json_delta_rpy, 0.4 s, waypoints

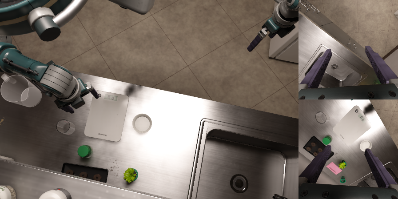R 256 -311 359, 0 0 -100, 0 100 0, 80. L 397 295 375, 0 0 -100, 0 100 0, 80. Camera 524 -223 1123, -21 12 -97, 54 84 -1

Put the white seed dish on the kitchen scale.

{"right": {"position": {"x": 0.0, "y": 0.0, "z": -6.0}}, "left": {"position": {"x": 0.0, "y": -0.1, "z": -5.9}}}
